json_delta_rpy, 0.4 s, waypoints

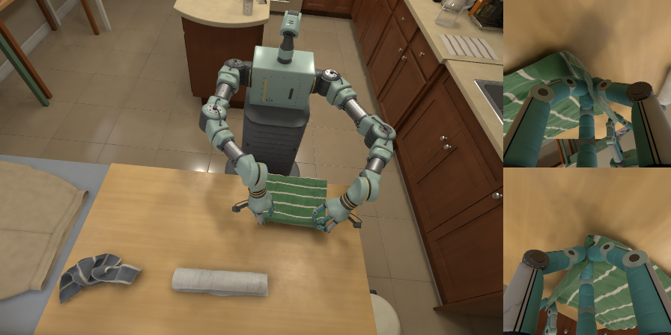R 674 -30 906, 20 23 -95, -98 4 -19, 2, tips 0 -9 143, 8 3 142, -9 4 143. L 674 176 906, 20 -46 -87, 98 10 18, 0, tips 0 10 144, 4 -3 142, -6 -4 143. Base. Camera 1111 -108 1848, -58 1 -82, -8 99 7

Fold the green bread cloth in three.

{"right": {"position": {"x": 5.6, "y": 0.2, "z": 0.5}, "rotation": {"roll": 0.1, "pitch": -0.5, "yaw": 0.0}, "grip": 0.08, "thumb": {"thumb_x": 0.0, "thumb_y": 17.7, "thumb_z": -11.1}, "index": {"index_x": -21.6, "index_y": -11.6, "index_z": -16.4}, "middle": {"middle_x": 24.0, "middle_y": -12.7, "middle_z": -17.5}}, "left": {"position": {"x": 6.6, "y": 0.1, "z": -0.7}, "rotation": {"roll": -0.1, "pitch": -0.6, "yaw": 0.1}, "grip": 0.11, "thumb": {"thumb_x": 0.0, "thumb_y": -18.1, "thumb_z": -11.0}, "index": {"index_x": -21.1, "index_y": 13.3, "index_z": -17.7}, "middle": {"middle_x": 22.8, "middle_y": 14.3, "middle_z": -19.5}}, "base": {"forward": -0.1, "left": 0.0, "turn_left": 0.0}}
